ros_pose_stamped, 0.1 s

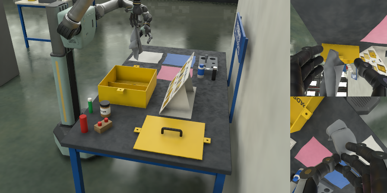R 500 27 369, 0 -1 -100, -73 69 0, 0, tips 0 -6 144, 23 22 146, 0 11 147, -23 -3 145. L 510 213 186, 0 -76 -65, 100 0 1, 60, tips 0 40 145, 23 -38 146, 0 -38 147, -23 -38 146. Base. Camera 969 -1943 912, -17 85 -49, 98 21 1
right_pose: {position: {x: 0.4997, y: 0.0273, z: 0.3693}, orientation: {x: 0.396, y: -0.918, z: 0.002, w: 0.003}}
right_gripper: {position: 0.0000}
right_thumb: {thumb_x: 0.0000, thumb_y: -0.0058, thumb_z: 0.1439}
right_index: {index_x: 0.0230, index_y: 0.0219, index_z: 0.1460}
right_middle: {middle_x: 0.0000, middle_y: 0.0113, middle_z: 0.1472}
right_ring: {ring_x: -0.0230, ring_y: -0.0034, ring_z: 0.1450}
left_pose: {position: {x: 0.5097, y: 0.2130, z: 0.1861}, orientation: {x: 0.644, y: 0.639, z: -0.295, w: 0.300}}
left_gripper: {position: 0.0598}
left_thumb: {thumb_x: 0.0000, thumb_y: 0.0398, thumb_z: 0.1448}
left_index: {index_x: 0.0230, index_y: -0.0378, index_z: 0.1464}
left_middle: {middle_x: 0.0000, middle_y: -0.0377, middle_z: 0.1465}
left_ring: {ring_x: -0.0230, ring_y: -0.0379, ring_z: 0.1464}
base: {forward: 0.0000, left: 0.0000, turn_left: 0.000}

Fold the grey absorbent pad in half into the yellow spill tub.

right_pose: {position: {x: 0.4998, y: 0.0274, z: 0.3688}, orientation: {x: 0.305, y: -0.952, z: 0.002, w: 0.004}}
right_thumb: {thumb_x: 0.0000, thumb_y: -0.0007, thumb_z: 0.1418}
right_index: {index_x: 0.0230, index_y: 0.0225, index_z: 0.1461}
right_middle: {middle_x: 0.0000, middle_y: 0.0055, middle_z: 0.1452}
right_ring: {ring_x: -0.0230, ring_y: -0.0036, ring_z: 0.1449}
left_pose: {position: {x: 0.5098, y: 0.2130, z: 0.1860}, orientation: {x: 0.644, y: 0.639, z: -0.295, w: 0.300}}
left_gripper: {position: 0.0604}
left_thumb: {thumb_x: 0.0000, thumb_y: 0.0402, thumb_z: 0.1448}
left_index: {index_x: 0.0230, index_y: -0.0385, index_z: 0.1463}
left_middle: {middle_x: 0.0000, middle_y: -0.0378, middle_z: 0.1466}
left_ring: {ring_x: -0.0230, ring_y: -0.0384, ring_z: 0.1465}
base: {forward: 0.0001, left: 0.0000, turn_left: 0.000}
